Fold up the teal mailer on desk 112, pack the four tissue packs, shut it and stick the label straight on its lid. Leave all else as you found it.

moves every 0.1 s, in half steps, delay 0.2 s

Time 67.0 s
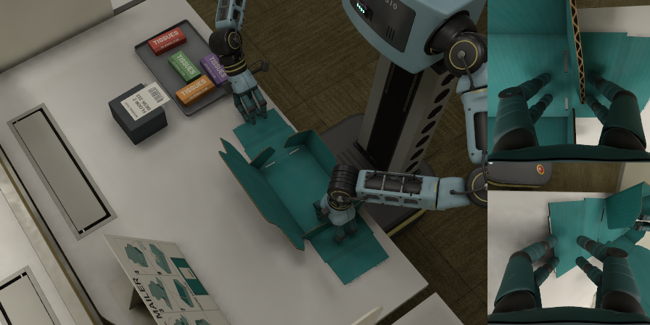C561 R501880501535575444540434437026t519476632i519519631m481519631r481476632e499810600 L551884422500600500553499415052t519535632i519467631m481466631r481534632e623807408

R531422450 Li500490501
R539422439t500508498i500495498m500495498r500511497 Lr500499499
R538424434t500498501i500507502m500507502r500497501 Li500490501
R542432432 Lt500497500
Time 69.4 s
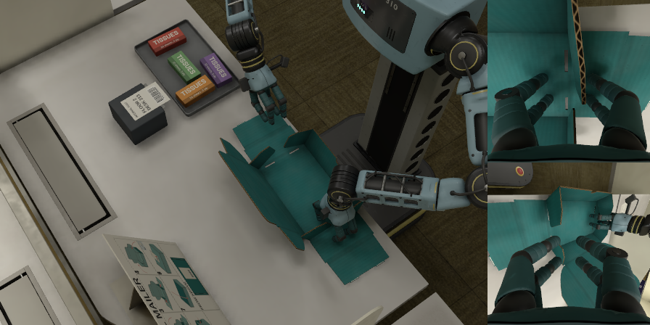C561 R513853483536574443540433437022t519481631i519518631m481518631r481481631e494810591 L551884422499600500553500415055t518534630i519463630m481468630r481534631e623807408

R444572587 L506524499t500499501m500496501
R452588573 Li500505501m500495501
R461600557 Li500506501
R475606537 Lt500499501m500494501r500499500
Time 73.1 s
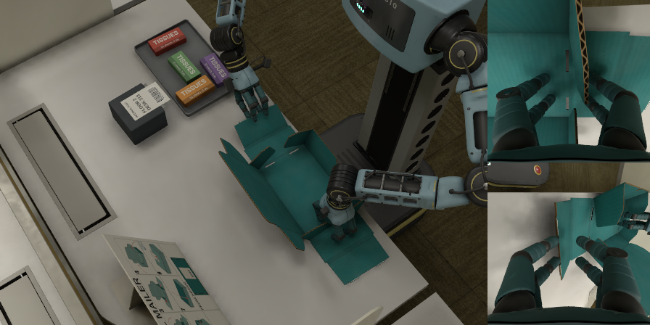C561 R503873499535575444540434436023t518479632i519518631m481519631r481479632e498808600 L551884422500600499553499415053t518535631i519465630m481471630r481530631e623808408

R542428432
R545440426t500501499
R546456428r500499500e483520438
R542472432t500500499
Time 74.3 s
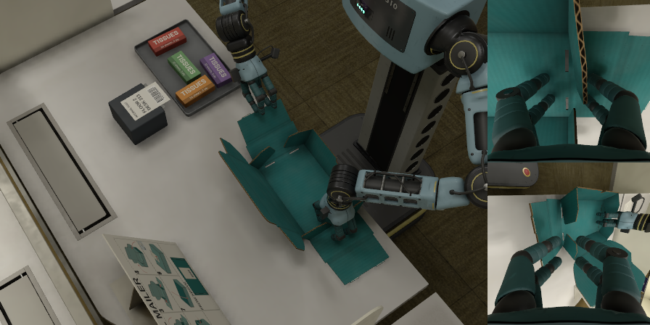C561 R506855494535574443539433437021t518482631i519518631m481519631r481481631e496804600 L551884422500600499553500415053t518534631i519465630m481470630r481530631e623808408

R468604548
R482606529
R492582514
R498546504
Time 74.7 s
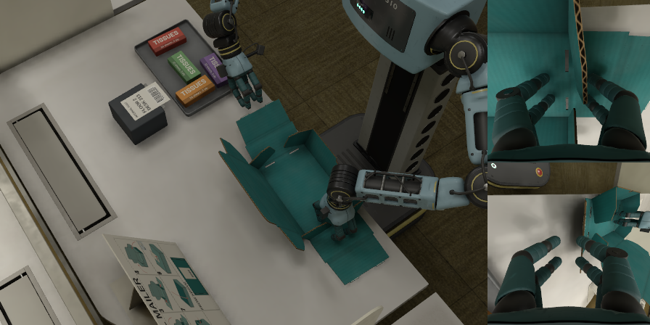C561 R498871507536574443539433437022t518481632i519518631m481519631r481481631e499803606 L551884422500600499553500415053t518534631i519465630m481470630r481530631e623808408

R500516500501500502500
hold
hold
L505510497t500497500i500503500r500499500
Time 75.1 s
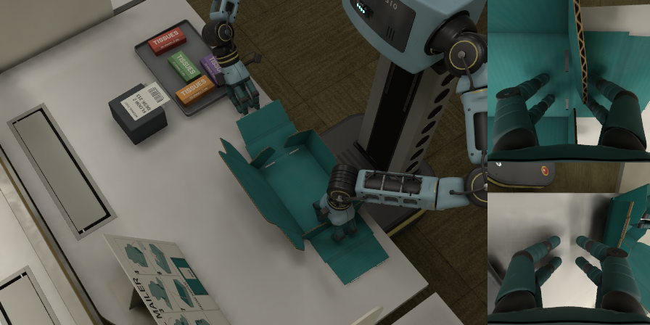C561 R496882509536574443539433437022t518481632i519518631m481519631r481481631e500807604 L551884422500600499553500415053t518534631i519465630m481470630r481530631e623808408

L506498494t500493500i500509500m500503500r500494500
L504484491t500488498i500517498m500512498r500486497
L502472492t500484497i500524495m500521495r500479494
R503498501 L500460493t500484496i500523493m500522493r500478493
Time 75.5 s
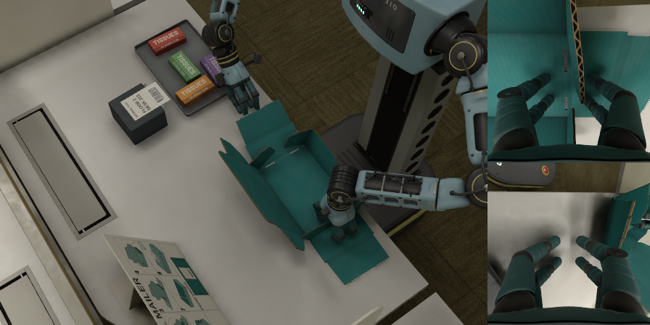C561 R496882509536574443539433437022t518481632i519518631m481519631r481481631e500807604 L551884421500600500553500415046t518531631i519469631m481470631r481527631e623807408

L501460495t500488497i500517495m500516495r500485495
L500474496t500507503i500488504m500488504r500514505
L501488497m500483506r500520506
Li500484505m500483505r500519505
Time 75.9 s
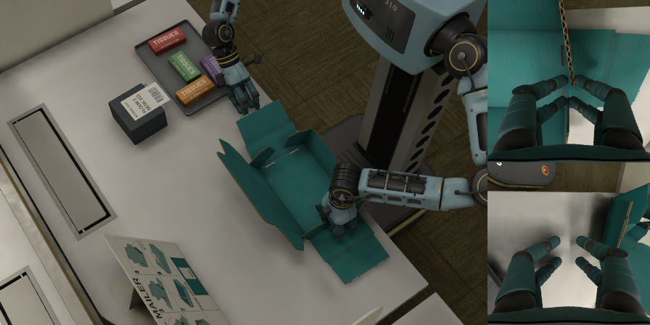C561 R496882509536574443540433437022t518481632i519518631m481519631r481481631e500807605 L551878420499600499553500415004t518513627i519493625m481491626r481507625e625805407

Lm500493502r500508502
Lm500498500
R502500503 L501498502r500499500
L500498500m500501500r500499500
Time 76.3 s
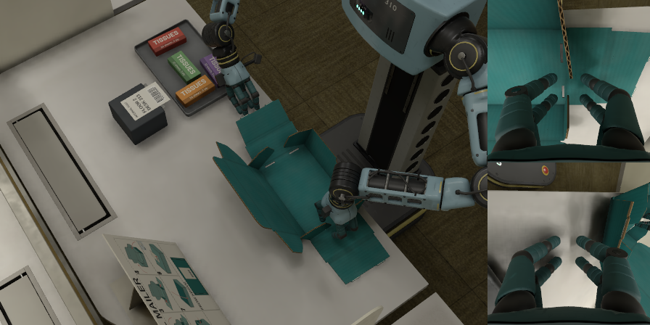C561 R496882509536574443539433437022t518481632i519518631m481519631r481481631e500807604 L551877419500600500553500415032t518524631i519476631m481474631r481526631e625804407

R502500503
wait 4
R502500503
R503500505
hold
hold
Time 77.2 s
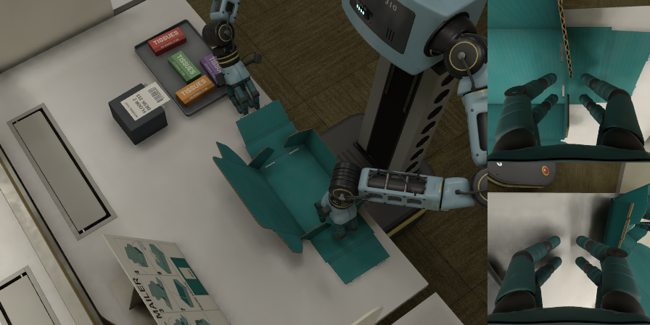C561 R496882509536574443540433437022t518481632i519518631m481519631r481481631e501807605 L551877419500600500553500415033t518525631i519475631m481475631r481525631e625804407

hold
Lm500505500r500495500
Lm500509498r500491498
Lm500509498r500491498
Lm500509497r500491497
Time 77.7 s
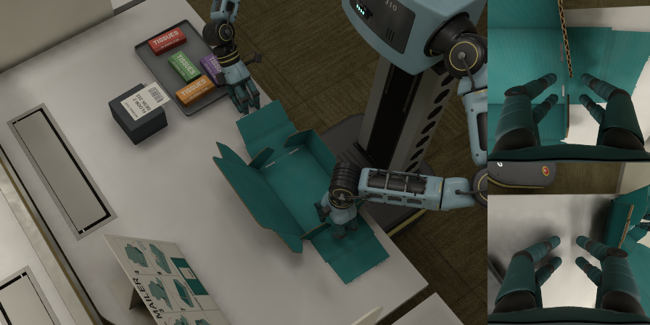C561 R497882510536574443540433437022t518481632i519518631m481519631r481481631e501806605 L551877419500600500553500415033t518525631i519475631m481476631r481524631e625804407

Lm500509497r500491497
Lm500508497r500492497
Lm500508497r500492497
Lm500508496r500492496
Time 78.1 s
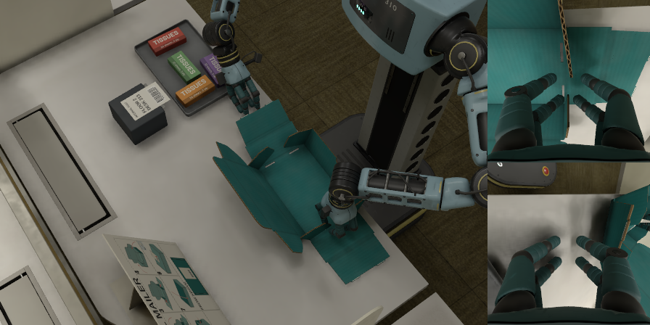C561 R497882510536574443540433437022t518481632i519518631m481519631r481481631e501806605 L551877419500600500553500415033t518525631i519475631m481485629r481515629e625804407

Lm500508496r500492496
Lm500508496r500492496
hold
hold
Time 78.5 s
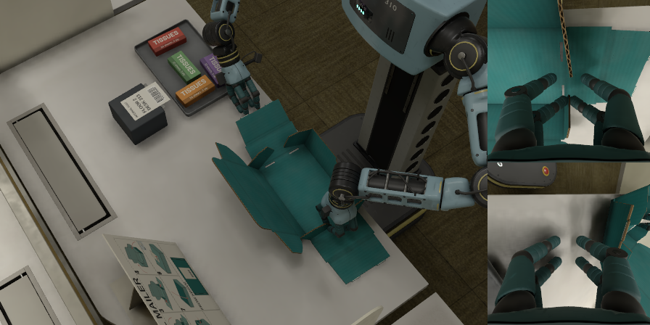C561 R497882510536574443540433437022t518481632i519518631m481519631r481481631e501806605 L551877419500600500553500415033t518525631i519475631m481492626r481508626e625804407

L505504501
L507508505
L510510506
L507510505502500499500
L506508503507500492500
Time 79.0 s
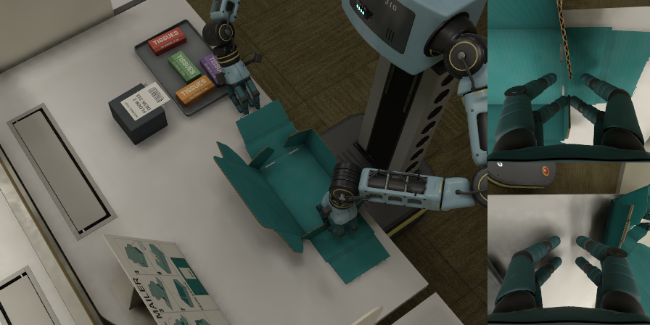C561 R497882510536574443540433437022t518481632i519518631m481519631r481481631e501806605 L551878419500600499553500415033t518525631i519475631m481493626r481508626e625804407

L504506502511500482500
L500504500514500476500
L500502500514500476500
L500502500511500482500
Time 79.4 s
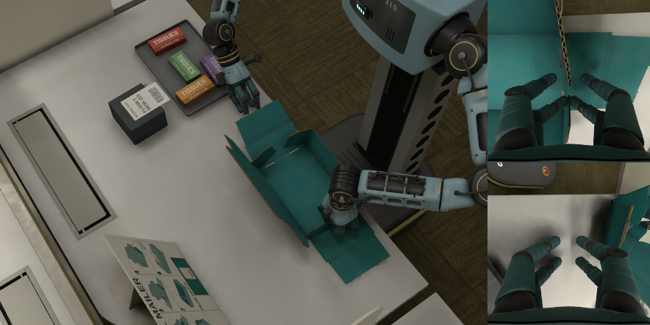C561 R497882510536574443540433437022t518481632i519518631m481519631r481481631e501806605 L552879420504600503553500415033t518525631i519475631m481493626r481508626e624805407

L501500502
hold
hold
hold
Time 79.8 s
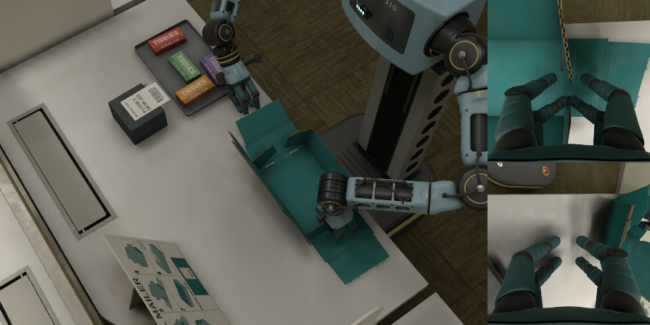C561 R497882510536574443540433437022t518481632i519518631m481519631r481481631e501806605 L552879420515598509553500415033t518525631i519475631m481493626r481508626e618807408

hold
hold
L502502499
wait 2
L502500499
hold
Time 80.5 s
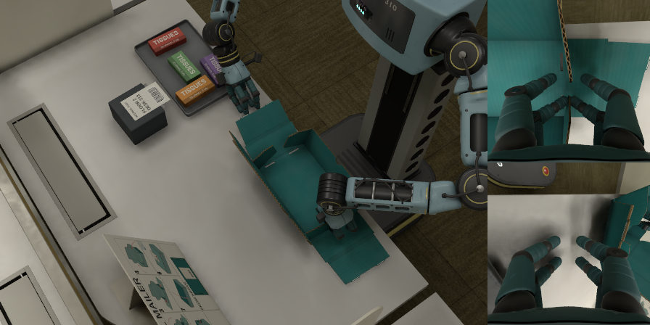C561 R497882510536574443540433437022t518481632i519518631m481519631r481481631e501806605 L552880420515598509553500415033t518525631i519475631m481493626r481508626e618807408

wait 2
Lt500495502i500503502
Lt500490499i500509498
Lt500489498
Lt500488497i500509498
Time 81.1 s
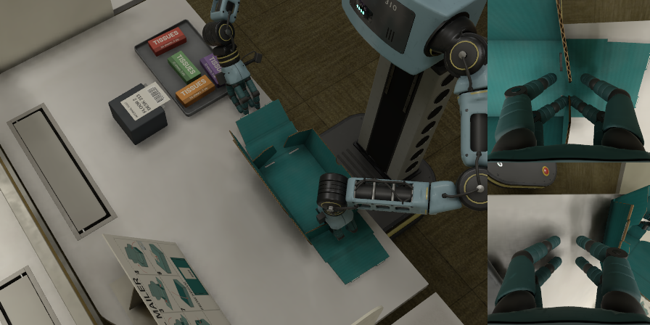C561 R497882510536574443540433437022t518481632i519518631m481519631r481481631e501806605 L553880420515598509553500415032t518524632i519475631m481493626r481508626e618807408

Lt500489497i500509497
Lt500490498i500508497
Lt500490498i500508497
hold
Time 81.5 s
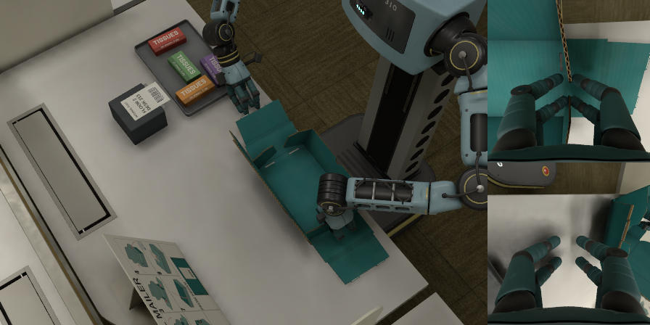C561 R497882510536574443540433437022t518481632i519518631m481519631r481481631e501806605 L553880420515598509553500415007t518509629i519486629m481493626r481508626e618807408

Lt500492497i500508497
Lt500488493i500509496
Lt501487492
Lt501487492
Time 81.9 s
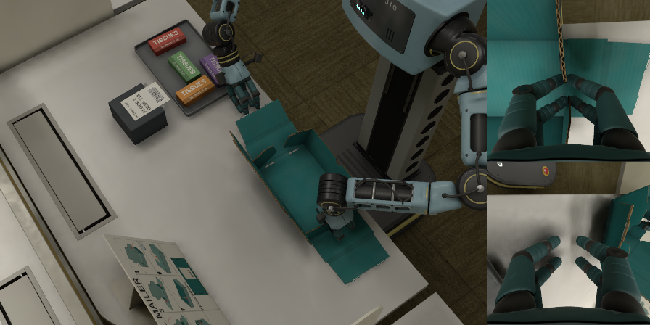C561 R497882510536574443540433437022t518481632i519518631m481519631r481481631e501806605 L552880420515598509553500415000t518503629i519488628m481493626r481508626e618807408

Lt501487492i500508497
Lt500487492m500507497r500493497
hold
hold
